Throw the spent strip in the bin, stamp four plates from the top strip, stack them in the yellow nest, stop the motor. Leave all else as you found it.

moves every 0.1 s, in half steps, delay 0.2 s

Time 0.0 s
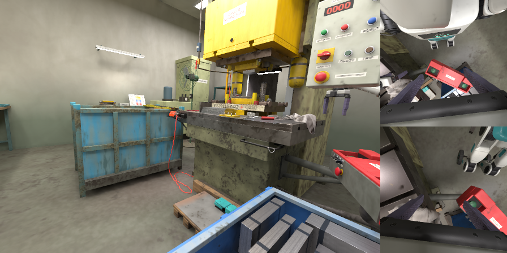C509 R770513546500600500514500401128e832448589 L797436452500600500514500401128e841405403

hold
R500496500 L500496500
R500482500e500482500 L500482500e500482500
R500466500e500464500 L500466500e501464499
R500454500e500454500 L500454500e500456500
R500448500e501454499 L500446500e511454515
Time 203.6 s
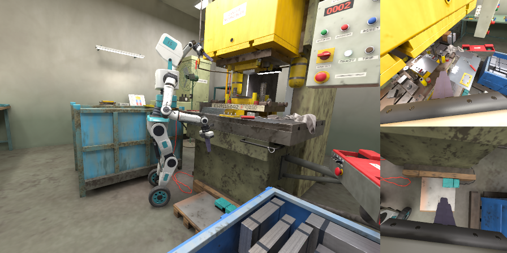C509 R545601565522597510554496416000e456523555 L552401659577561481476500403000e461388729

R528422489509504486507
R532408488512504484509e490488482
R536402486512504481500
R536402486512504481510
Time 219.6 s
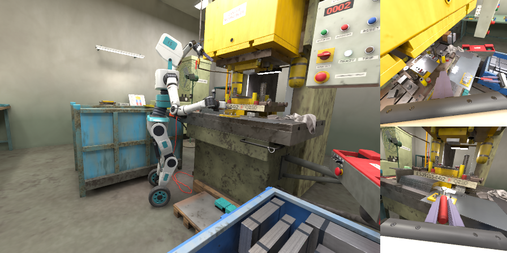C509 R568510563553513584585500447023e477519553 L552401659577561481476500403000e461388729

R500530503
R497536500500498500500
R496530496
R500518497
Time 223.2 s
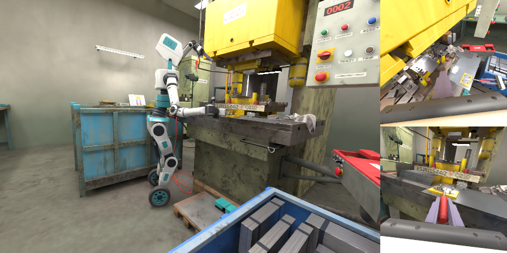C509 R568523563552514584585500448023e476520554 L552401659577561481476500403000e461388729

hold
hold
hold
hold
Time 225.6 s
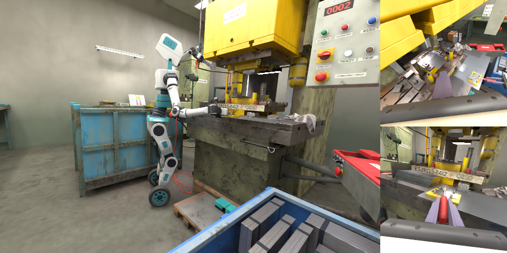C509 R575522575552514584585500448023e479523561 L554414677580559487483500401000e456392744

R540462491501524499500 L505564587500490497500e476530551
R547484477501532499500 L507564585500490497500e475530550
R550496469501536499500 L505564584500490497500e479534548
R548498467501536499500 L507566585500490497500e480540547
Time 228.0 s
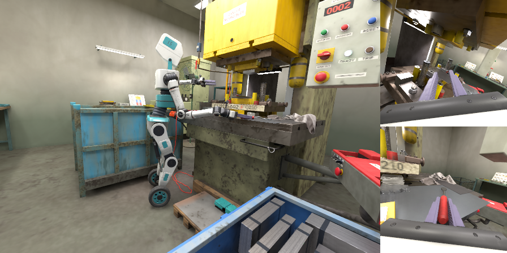C509 R619527554599514503503499400023e487528588 L572444719592502460467450420036e447446785

R489474499 L490498474479530500500
R479450503500498500500e497502511 L493500474481530506500
R474430516501490501500e503500503 L493500471484530509500
R476418530505482503495 L493502471484530509500
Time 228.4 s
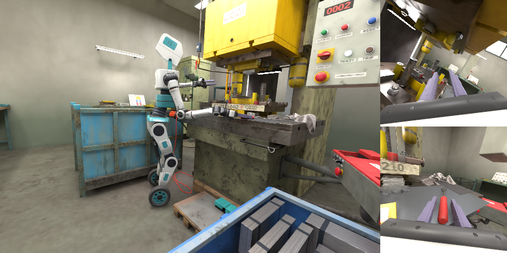C509 R618524554599514503503500400045e487528588 L570443713581492443451438439036e448453785

R486428545505474506500 L493504474484530512500
R498446558507466507492 L490504477485532513500
R504452564508464506500 L486506478488532514500
R502454565508464506500 L483512481491530516500
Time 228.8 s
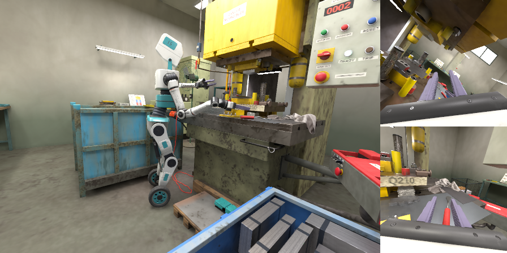C509 R613509561597516516515503401045e488527586 L568444707567489427444427460036e453451784

R501454567510464508496e544470474 L478512485492530518500
R501454569512466511492e548468481 L477514486492530518500
R502456577516468512500e546468491 L477518489493530519500
R503462581521472514500e542472502 L474518492496530520500
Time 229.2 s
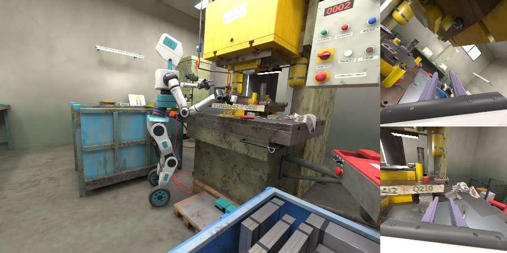C509 R614499575589519542541510409033e496522578 L565446703549490414446418479036e459448781

R504468582525480515500e537478518 L471518494496530520500
R506474581527486518500e530486530 L468520497497528521500
R507482580530492521500e521492538 L467520500499528523500
R507488574530498521500e513496545 L467518502502528523500
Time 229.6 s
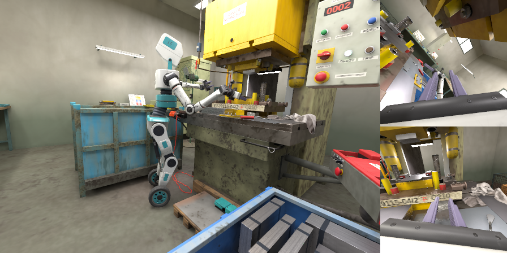C509 R614490592576520561556528422029e505516579 L559450701530492405456410494036e465447778

R508492571530500521500 L464520505502528523500
R508490568530502521500 L463520509504528523500
R508492568530502521500 L463522512506528524500
R509492570530502521500 L463520512504528523500
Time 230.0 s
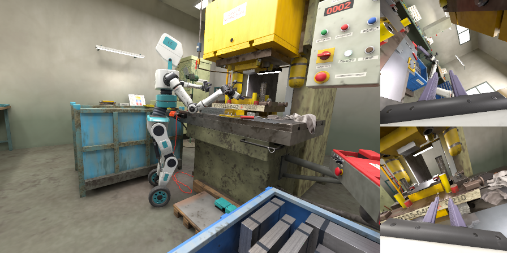C509 R616487609571517568551554433029e509515588 L551454702511495401472404501036e470447775

R509492570530502521500e503496557 L463522512504526523500
R509492570530502521500e501494561 L465520512504524523500
R508492568530502521500e500492557 L471516510505520517500
R508492568530502521500 L480510505504516513500
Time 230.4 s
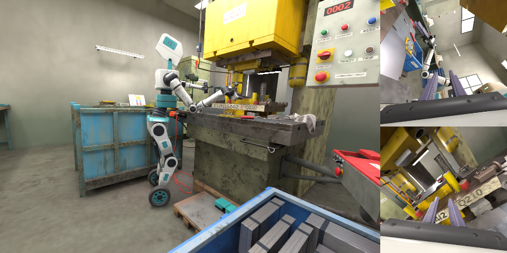C509 R618486624570513571540575447029e510514599 L543459705491499400490401502036e475447771

R508492568530502521500 L490504504
R509492570530502521500
R509492570530502521500
R508492568530502521500e493494531
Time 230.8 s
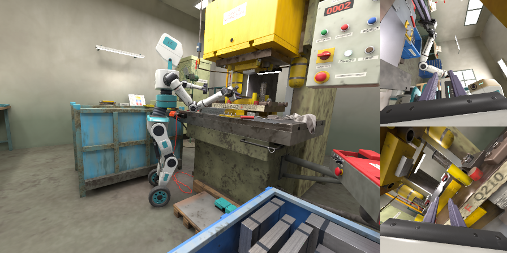C509 R620484639569508572525591466029e509512611 L539461706480500402500400500036e478448769

R508490566529502520500e492502512
R508492563526502520500e496504504
R506494551522500515500e497502503
R502496536516500512500e495498507 L500500500
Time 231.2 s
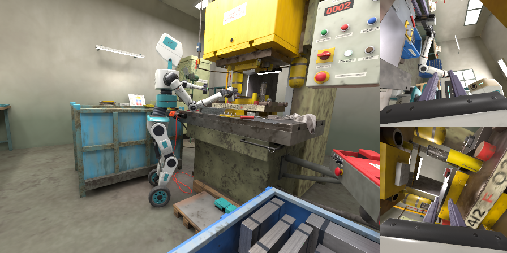C509 R622482654569503572509599487029e508511618 L539461706480500402500400500036e478448769

R502500517
hold
R500500500
hold
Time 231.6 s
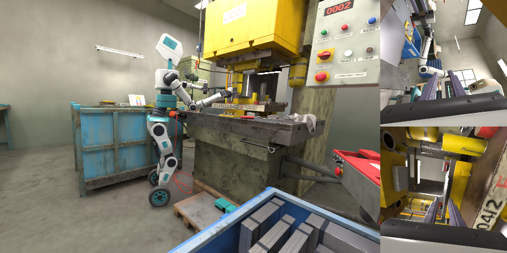C509 R623481662569500572500600500029e507511619 L539461706480500402500400500036e478448769

R500500500
hold
hold
hold
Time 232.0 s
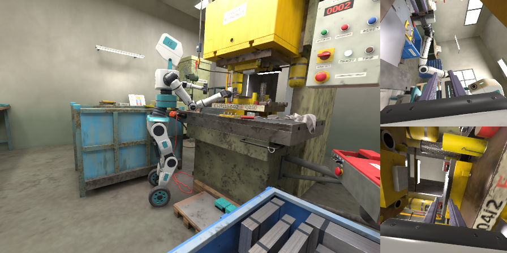C509 R623481663569500572500600499029e507511619 L539461706480500402500400500036e478448769

R515502514
R530504527503502500496
R538502536
R538504539500500500495
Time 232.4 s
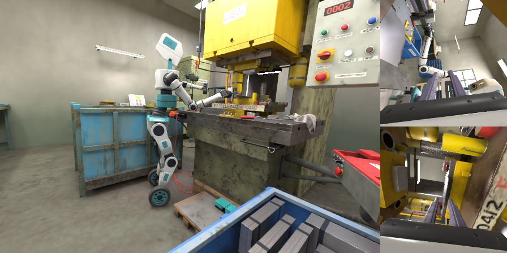C509 R624481663569500572500600499029e508510619 L538461706480500402500400500036e478448769

R535502533
R528502526
R515502514500502500500
hold
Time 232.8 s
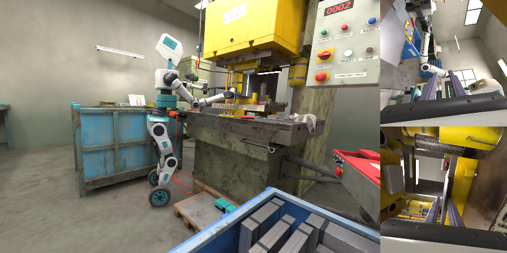C509 R632482671569500572500600500024e513504620 L539461706480500402500400500036e478448769

R500500500
R500500500500500500475
hold
hold
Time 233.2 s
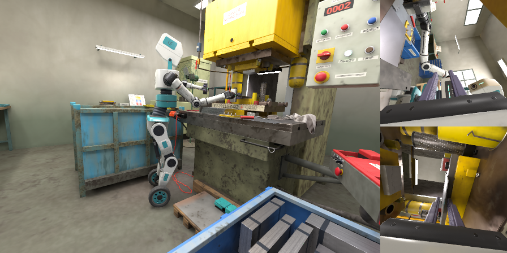C509 R634482673570500572500600500024e515503621 L538461706480500402500400500036e478448769

hold
hold
hold
hold
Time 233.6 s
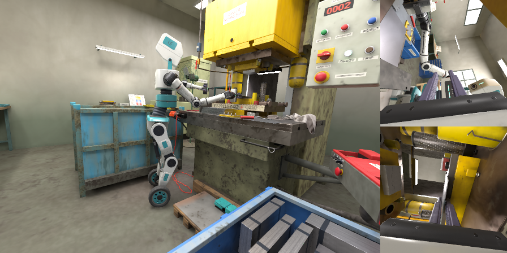C509 R634482673570499572500600501002e515503621 L539461706480500402500400500036e478448769

hold
hold
hold
hold
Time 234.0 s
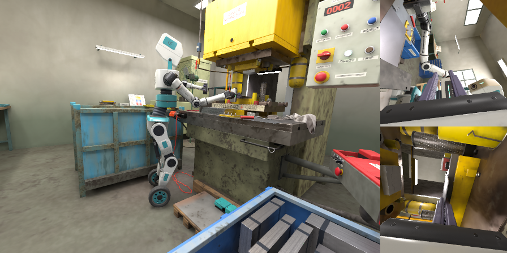C509 R634482673570500572500600500002e515502621 L538461706480500402500400500036e478448769

hold
hold
hold
hold
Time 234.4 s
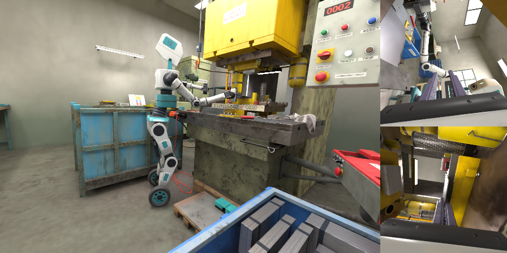C509 R634482673570500572500600500002e515502621 L538461706480500402500400500036e478448769

R496478496501500499500
R489458491502500496500
R467448476505498493500
R447454459e477538480
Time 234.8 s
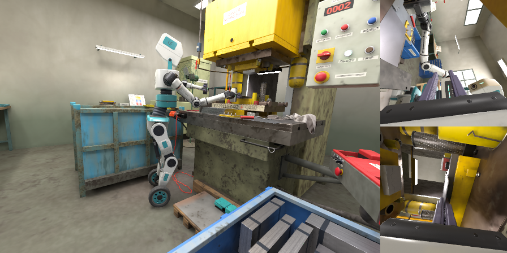C509 R634482673570501572499600500002e515502621 L539461706480500402500400500036e478448769

R430466450503498495500e469548471
R421466445502496496500e466544474
R418468442503494497500
R415470442503492497500
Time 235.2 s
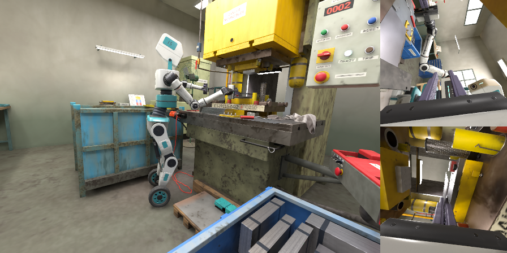C509 R624474665569499572501600500002e511509617 L539461706480500402500400500036e478448769

R412472444503486495500
R411474451503480495500
R413478463503474497500e493512463
R418482472501468499500e502504466
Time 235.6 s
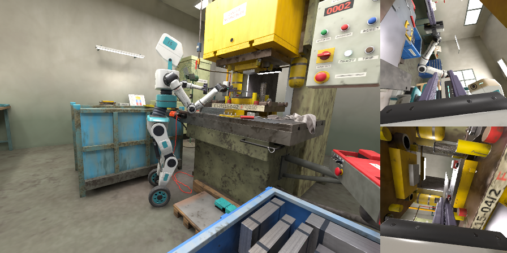C509 R605468652564500577500600500002e505516610 L539461706480500402500400500036e478448769

R427484482503466497500e510498467
R437488490503466497500e513494472
R441490494503464497500e515490478
R442488493503464497500
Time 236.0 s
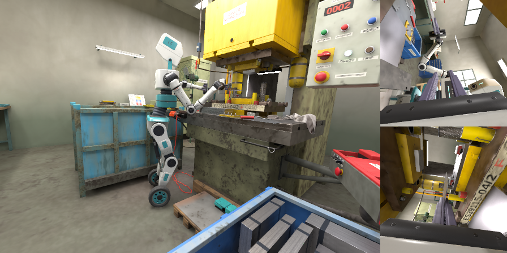C509 R588466646545500589500600500002e505517601 L539461706480500402500400500036e478448769

R442492493503466497500
R441492491503466497500e511492471
R442492490501466499500e509492459
R442492490501466499500e508490455
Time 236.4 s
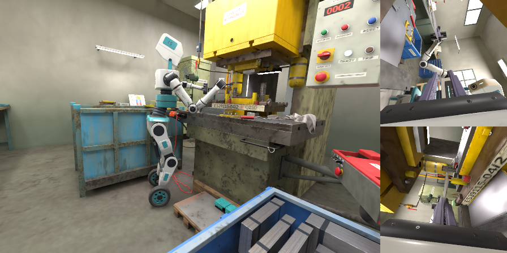C509 R575464644519500598500600500002e509515596 L539461706480500402500400500036e478448769

R442492490503466500500e506490459
R441492488503466500500e505490463
R443492487501468499500e506488465
R443494487501468499500e506488468
